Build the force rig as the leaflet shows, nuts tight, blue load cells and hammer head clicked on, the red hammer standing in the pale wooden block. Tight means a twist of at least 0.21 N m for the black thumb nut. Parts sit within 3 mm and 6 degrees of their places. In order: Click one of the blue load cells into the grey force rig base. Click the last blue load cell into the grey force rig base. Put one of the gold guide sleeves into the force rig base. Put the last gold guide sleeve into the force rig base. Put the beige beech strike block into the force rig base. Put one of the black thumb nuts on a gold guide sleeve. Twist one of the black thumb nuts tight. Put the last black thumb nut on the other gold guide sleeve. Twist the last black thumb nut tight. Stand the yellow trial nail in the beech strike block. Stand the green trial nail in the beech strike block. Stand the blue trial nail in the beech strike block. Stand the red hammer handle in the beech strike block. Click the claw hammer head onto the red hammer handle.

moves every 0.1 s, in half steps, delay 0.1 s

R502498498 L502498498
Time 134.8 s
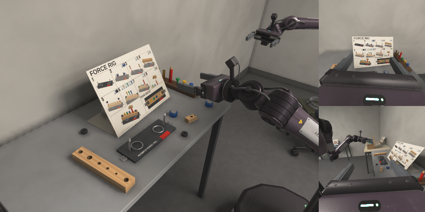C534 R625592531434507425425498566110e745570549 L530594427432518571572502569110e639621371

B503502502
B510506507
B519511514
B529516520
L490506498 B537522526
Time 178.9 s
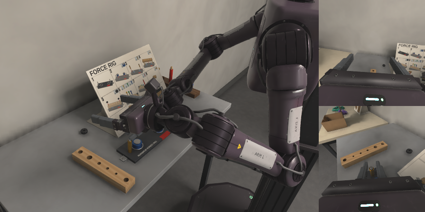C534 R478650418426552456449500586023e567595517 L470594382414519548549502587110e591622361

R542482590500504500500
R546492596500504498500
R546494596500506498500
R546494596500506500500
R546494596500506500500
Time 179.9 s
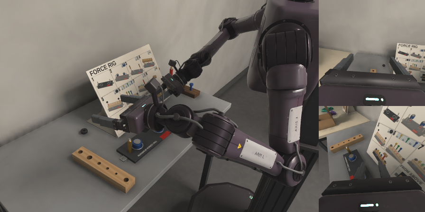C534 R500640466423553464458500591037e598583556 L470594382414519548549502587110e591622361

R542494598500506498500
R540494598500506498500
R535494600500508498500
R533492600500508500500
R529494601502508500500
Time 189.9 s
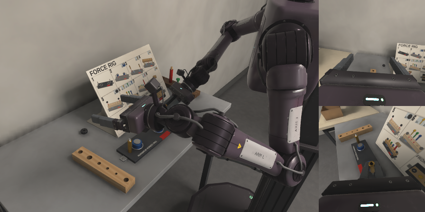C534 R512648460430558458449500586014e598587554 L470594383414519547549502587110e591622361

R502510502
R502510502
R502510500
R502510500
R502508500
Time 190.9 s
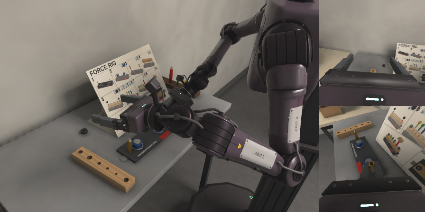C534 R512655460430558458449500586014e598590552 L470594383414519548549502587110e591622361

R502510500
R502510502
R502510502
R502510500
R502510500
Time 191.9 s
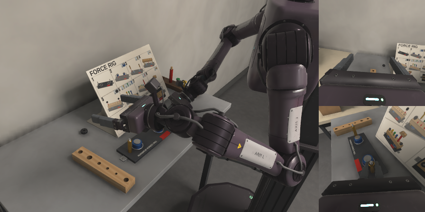C534 R512661460430557458449500586014e598592550 L470594383414519548549502587110e591622361

hold
hold
R502498500
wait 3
R502498500500500500510
R502498500500500500509
hold
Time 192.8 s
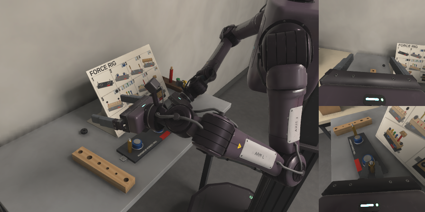C534 R512661460430558458449500586014e598592550 L470594383414519548549502587110e591622361

hold
hold
hold
R502488502
R502456502
R504426508500502500540
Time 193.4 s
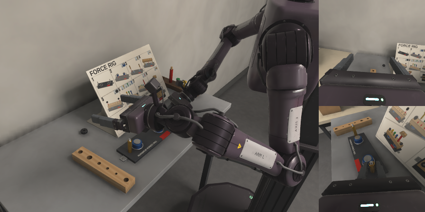C534 R512660460430558458449500586023e598592551 L470594382414519548549502587110e591622361

R509414522500506500540
R516418545500512500540
R525440571500516500540
R530456591500520502527
R533464600500522502500
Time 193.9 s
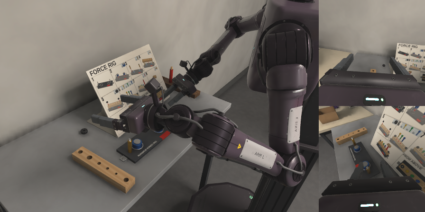C534 R515640469427558464456500590058e606582559 L470594382414518548549502587110e591622361

R533466600500522500500
R532466598500520500500
R528476587500518500500
R523504565500512500500
R514522541500508500500
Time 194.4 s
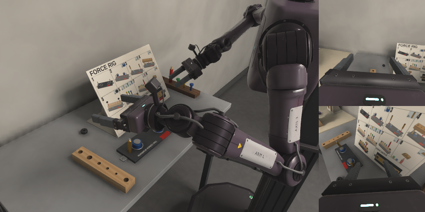C534 R523631496421557479474500597070e629568565 L470594383414518548549502587110e591622361

R507520520
hold
hold
hold
hold
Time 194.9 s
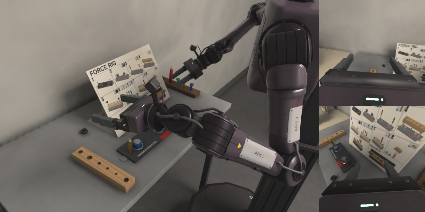C534 R525635502420558482478500597070e632567565 L470594383414519547549502587110e590622361

hold
R500500498
R500500496
hold
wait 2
L492532508498500496462
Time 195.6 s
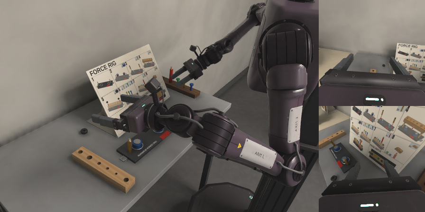C534 R525635501420558482477500597070e632567565 L470594383414519547549502587110e591622361

L481570517494502490500
L477594525491504484500
L475602525489504479500e484504503
R502498500 L475606525487504477500e474504503
L475606527485504475500e468502497
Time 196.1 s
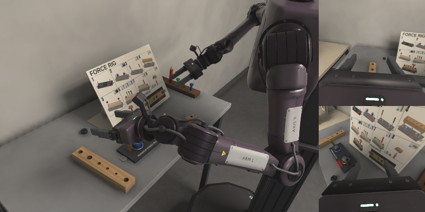C534 R525635501420558482478500597070e632567565 L466610387417529548551502586092e589622362

L475606527485504475500e462500494
L475604525485504475500e460500498
L477604523487502477500e462500502
L481600521489502481500e466502504
L489588514493502488500e480500499
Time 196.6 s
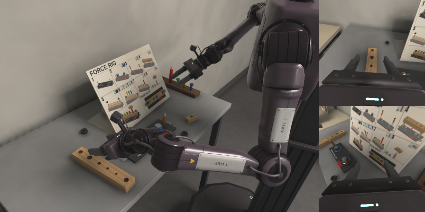C534 R525635501420558482478500597070e632567565 L457642395429554545554501584072e580622362

L498570504e493492482
L502542498500500498500e499490474
L504516498e497492480
hold
hold
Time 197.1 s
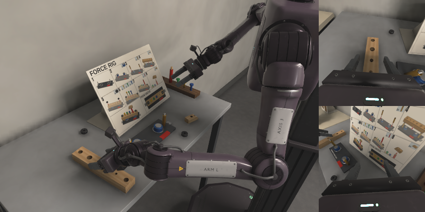C534 R525635501420558482477500597070e632567565 L455659397433560544555500583072e577621358

hold
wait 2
L502496498
L504496498
hold
L502498500
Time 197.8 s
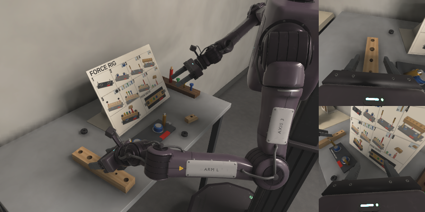C534 R525635501420558482477500597070e632567565 L456658397433560544555500583072e577621357

hold
L502502500
L500520500e496494490
L500538502e493490480
L500540500e493488476
L502534498e493490478
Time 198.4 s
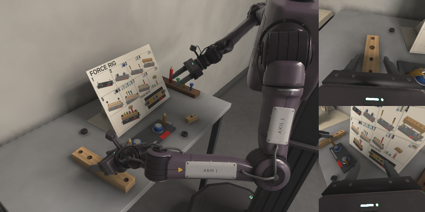C534 R525635501420558482478500597070e632567565 L455661397433560544555500583072e577620355

L502520498e495492488
hold
hold
L502498500500500500460
L502498500500500500460
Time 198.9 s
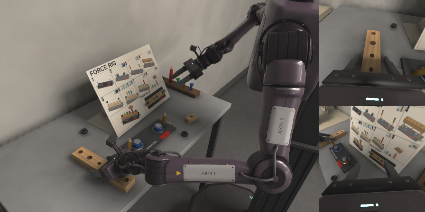C534 R525635501420558482477500597070e632567565 L455668397434560544555500583072e576618352

L502498500500500500460
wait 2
L502498498500500500460
L502498498500500502490
L502498498500500502490
L502498500500500500490
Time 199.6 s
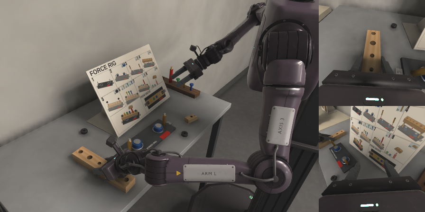C534 R525635501420558482477500597070e632567565 L455668397433560544555500583050e576618352

hold
hold
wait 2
L502470500500506500500
L504442502500512500500
L506428506500522502500
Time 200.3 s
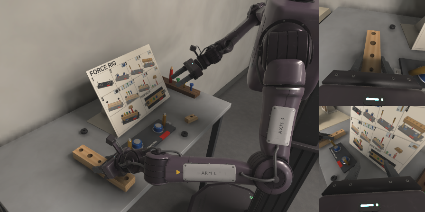C534 R525635501420558482477500597070e632567565 L456666397434560545557500582050e576617351

L511428513500532502500e461476470
L517434519500538500500e455476474
L523442525500538500500
L529452529500538500500
L533460534502538500500
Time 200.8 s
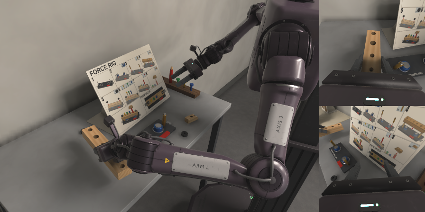C534 R525635501420558482478500597070e632567565 L460647402452560564580500560050e567611343

L534468538502538500500
L536476540500538500500
L538482540500538500500e459470486
L540486538500536500500e457460478
L540488536500536500500e455454478
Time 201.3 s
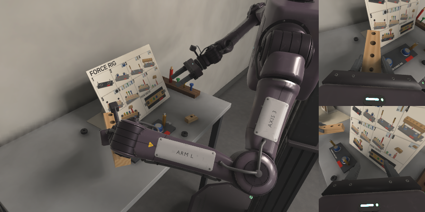C534 R525635501420558482478500597070e632567565 L469641412478560577596500528050e556604339

L540488536500538502500e451452486
L540490536500538502500e448454494
L538490538500536500500e448460504
L540490538500536500500e447466512
L540488536500538500500e447470520
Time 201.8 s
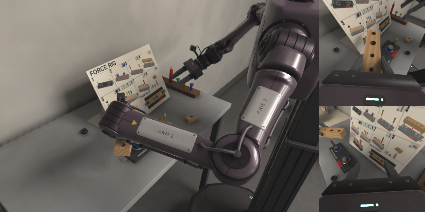C534 R525635501420558482478500597070e632567565 L479639423505560580600500493050e544592336

L542488536500538500500e449474524
L542488538500536500500e451476530
L544490540500536500500e450478536
L546490542502536500500e450478540
L548494544500536500500e452482546
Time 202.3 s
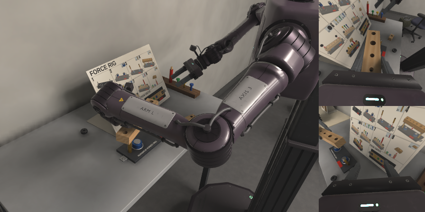C534 R525635501420558482478500597070e632567565 L489637432530560574592500462050e531584342

L548504544500536500500e454484552
L533530532500526500500e462482544
L517548515500514500500e471472529
L508536502e481476513
L504514496e492486504
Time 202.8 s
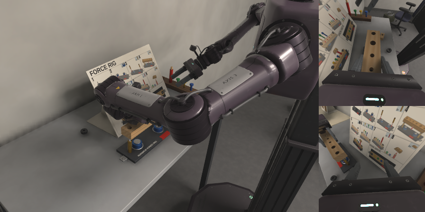C534 R525635501420558482478500597070e632567565 L499644442550560563578500438050e520579352

hold
L502498498
hold
hold
hold
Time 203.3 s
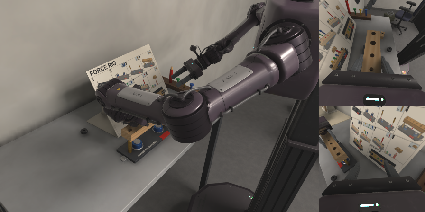C534 R525635501420558482478500597070e632567565 L499645442549560563579500438050e519577352

L502500500
L502502500
L502504500e494492506
L502506498e492490506
L502508498e494496506
L502510498e496500508
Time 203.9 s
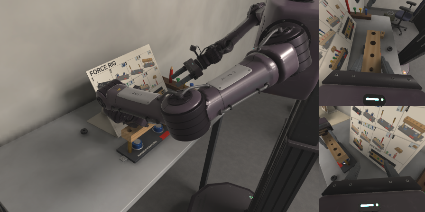C534 R525635501420558482477500597070e632567565 L499646442549560563579500438050e519576352

L502508500e496500508
L502508500
L502508498
L502508498
L504510500
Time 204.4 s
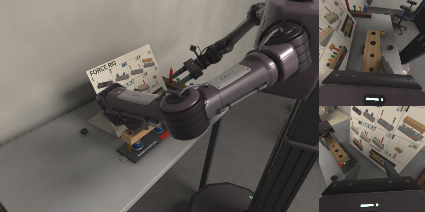C534 R525635501420558482478500597070e632567565 L498650442549560563579500438050e518576353

L504510500
L502508500
L502508500
L502508498
L502508498e494496508
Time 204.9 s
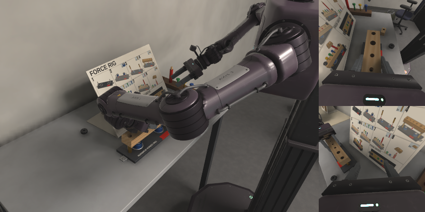C534 R525635501420558482478500597070e632567565 L499653442549560563579500438050e518577354

L502508500e494496510
L502508500e494498510
L502510498
L502508498
L502508500
